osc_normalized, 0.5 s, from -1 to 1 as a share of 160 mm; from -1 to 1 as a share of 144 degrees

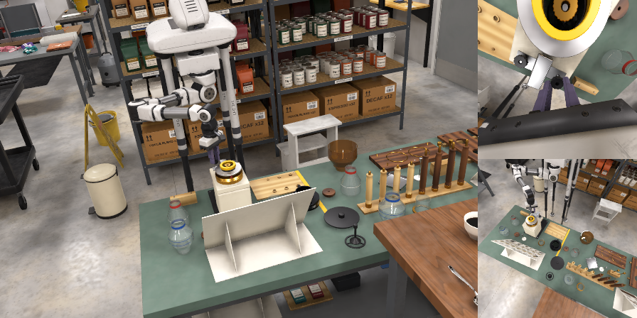R 630 -41 228, -2 0 -100, 64 -77 -1, 23. Base. Camera 2274 -205 1117, -87 14 -48, 23 97 -12

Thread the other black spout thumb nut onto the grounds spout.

[0.001, -0.001, -0.031, 0.000, 0.000, 0.000, 1.00, 0.000, 0.000, 0.000]
